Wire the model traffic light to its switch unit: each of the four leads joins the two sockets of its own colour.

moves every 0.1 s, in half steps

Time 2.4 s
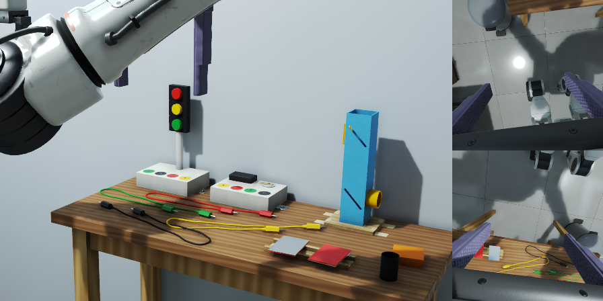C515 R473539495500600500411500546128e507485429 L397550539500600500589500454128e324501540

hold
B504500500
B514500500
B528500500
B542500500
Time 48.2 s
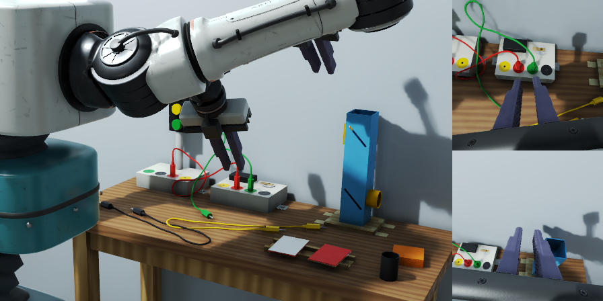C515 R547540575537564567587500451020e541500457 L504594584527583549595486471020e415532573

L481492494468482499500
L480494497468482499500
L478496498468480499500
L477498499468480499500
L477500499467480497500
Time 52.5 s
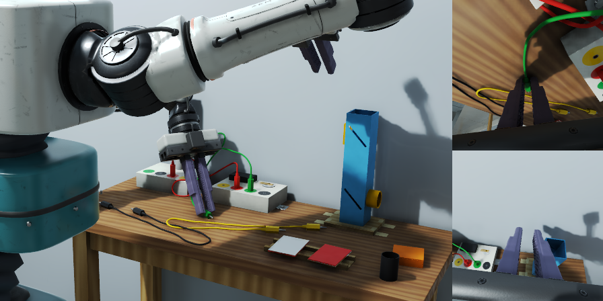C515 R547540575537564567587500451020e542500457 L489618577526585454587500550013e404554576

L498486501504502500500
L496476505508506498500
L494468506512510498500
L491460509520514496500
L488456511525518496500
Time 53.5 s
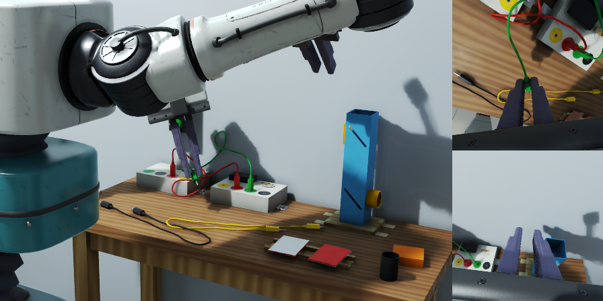C515 R547540575537564567587500451020e541500457 L482599585525596486596477518013e392545586

L473472530531520495500
L471474531528522494500
L470478532528522494500
L469480535531520495500
L469482535531520495500e456496512
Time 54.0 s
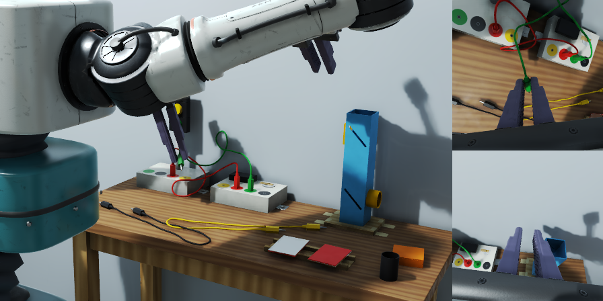C515 R547540575537564567587500451020e541500457 L474593593531595509595470491013e381541591

L469486535531522495500
L469488535531522495500
L470490537530520493500
L471492538530520493500
L469496539529520496500
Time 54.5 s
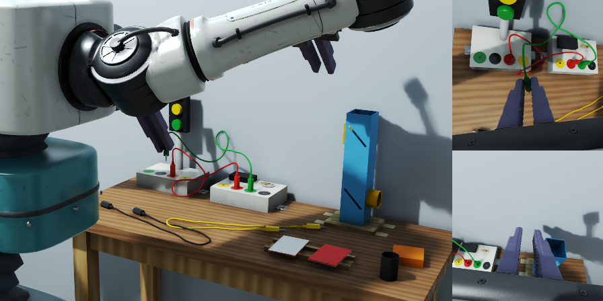C515 R547540575537564567587500451020e541500457 L466590603540587528589471464013e366540593

L469498539529520496500
L471502538530522493500
L472504540532522492500
L472506540530520493500
L474510541530520493500
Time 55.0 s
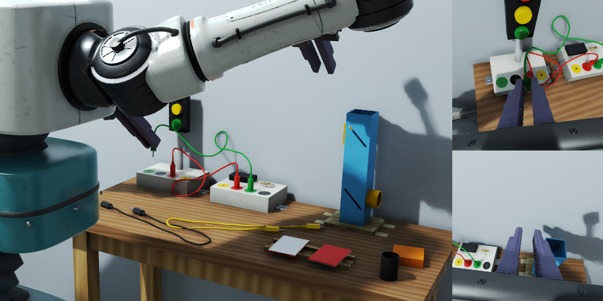C515 R547540575537564567587500451020e541500457 L458591614552574543577480440013e349542592

L479516541530520493500
L481520542531520495500
L485524540530520493500
L490528537528520494500
L494528531522516495500
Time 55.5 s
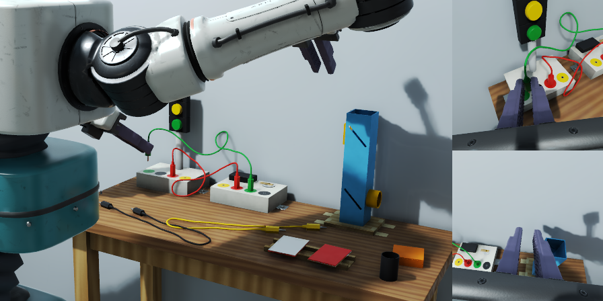C515 R547540575537564567587500451020e541500457 L454597625565558550564496423013e336547588

L497526524516510496500
L500520518511506499500
L501514511506504499500
hold
hold
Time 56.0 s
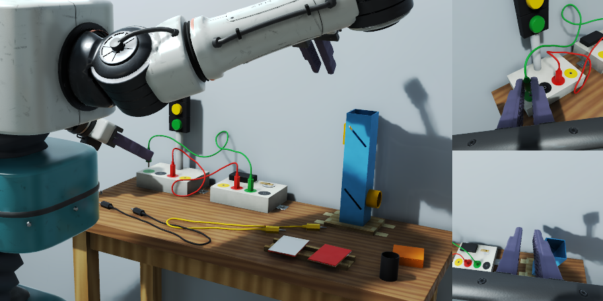C515 R547540575537564567587500451020e541500457 L454601628568553551560500420013e335550586

hold
hold
L500502500
L500506500
L500510500
L502514499
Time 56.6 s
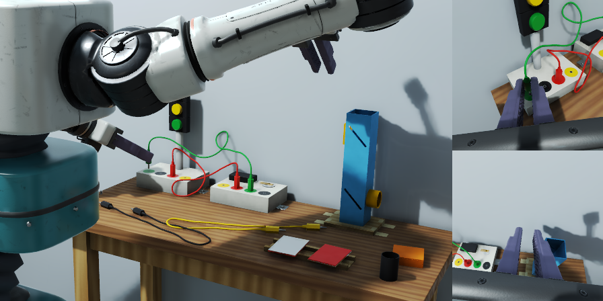C515 R547540575537564567587500451020e541500457 L454602628568553551560500420013e335551586

L501518497
L499522498e501528488
L499524498e497544481
L498528496e497550477
L495528496e498542479
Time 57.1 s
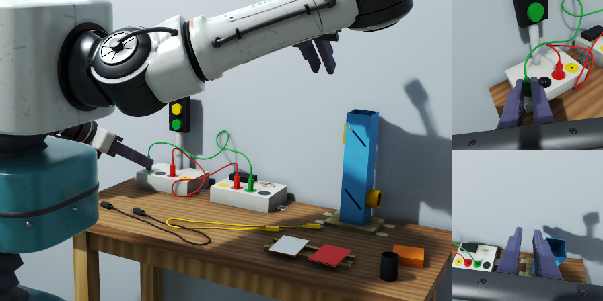C515 R547540575537564567587500451020e541500457 L454606628569552551560500420013e334559582

L495532496e500530484
Le502518492
hold
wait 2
L496516497
L497510499
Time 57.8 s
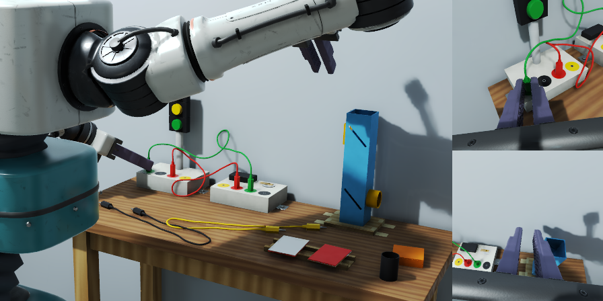C515 R547540575538564567587500451020e541500457 L454607628569551551560500420013e334563580

L499504498
L500498500
L500496500499500503500
hold
hold
L498496501500500500510
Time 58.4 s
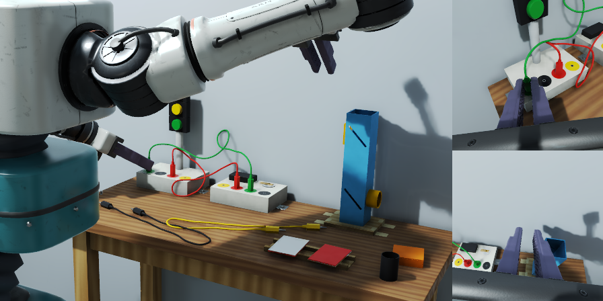C515 R547540575537564567587500451020e541500457 L454607628568553551560500420013e335561581

L498496501500500500507
hold
hold
hold
hold
hold
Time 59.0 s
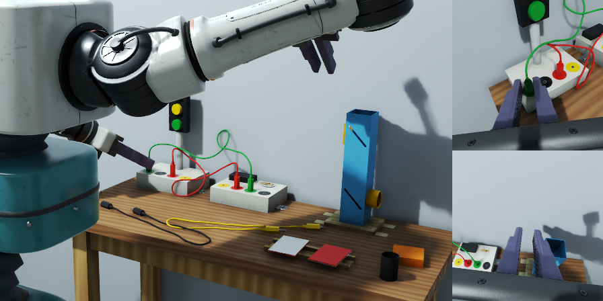C515 R547540575537564567587500451020e541500457 L454606628568553551560500420020e335561581

hold
L498502496
L494498492
L485488485
L477478478497498499500
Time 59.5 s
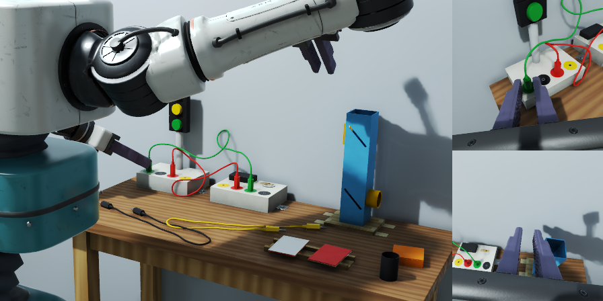C515 R547540575537564567587500451020e541500457 L451604626568553551560500420020e333560581

L477470469495494498500
L482466462489490497500
L495468457482486496500
L508474460477482494500
L520482462474478494500
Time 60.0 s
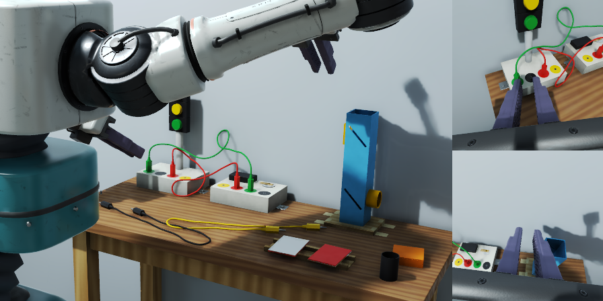C515 R547540575538564567587500451020e541500457 L450596615563558551569486429020e331559580

L529488464473476492500
L531490465471476493500
L531492465471476493500
L532494467471476493500
L532496467473476492500
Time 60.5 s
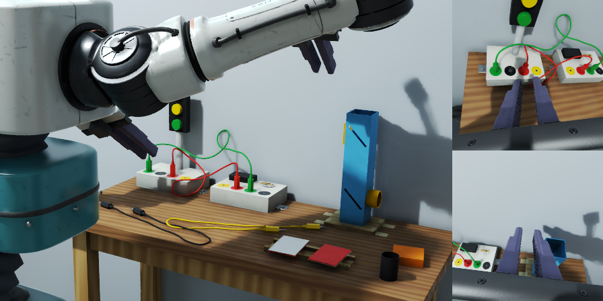C515 R547540575538564567587500451020e541500457 L458594606557567548581465454020e346565583

L532496467473476492500
L532498467471476493500
L533496469471478493500
L533498469471478493500
L533498469472476490500
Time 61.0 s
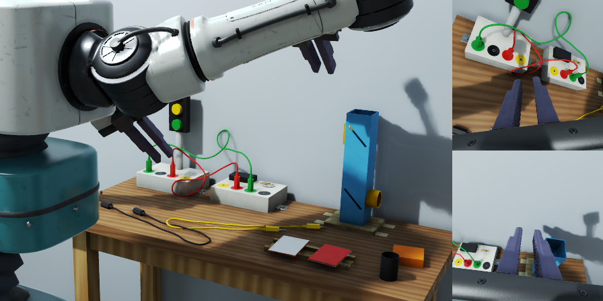C515 R547540575538564567587500451020e541500457 L467593597552575540585450484020e361569582

L535500468472476490500
L535500468471476493500
L535500468471476493500
L535502468473476492500
L533502469473476492500
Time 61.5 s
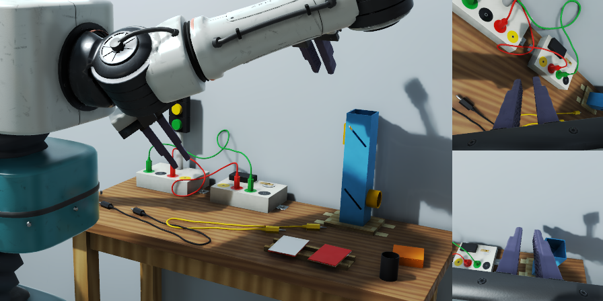C515 R547540575538564567587500451020e541500457 L476594588550581531581444518020e375572579

L534502470471476493500e546516476
L536502470471476493500e542512477
L535504468473478492500e532496492
L534502470473476492500e527494495
L534504470470476491500
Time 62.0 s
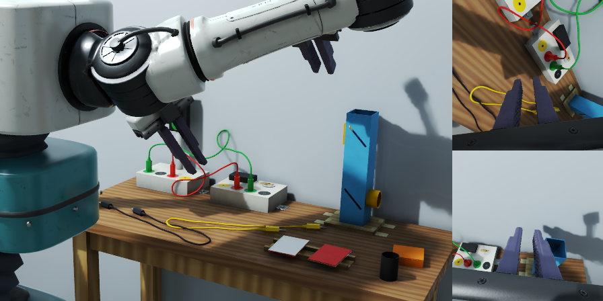C515 R547540575538564567587500451020e541500457 L486594580550584520569448550020e386573575

L536504470470476491500
L536506470473476492500
L536506470473476492500
L534506470473478492500
L534506470473478492500
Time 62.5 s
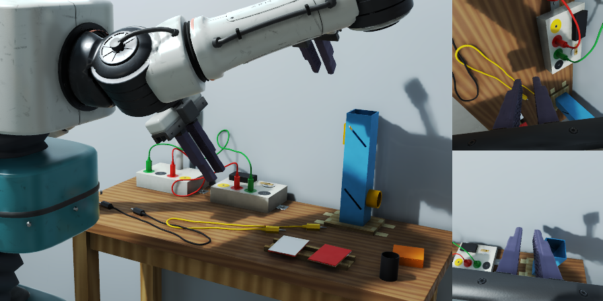C515 R547540575538564567587500451020e541500457 L496596572553584508551460576020e394576568

L534508470472476490500
L534510470470476491500e517510477
L534512470471476493500e514504484
L535510472473476492500e512504484
L535514472473476492500e506504490
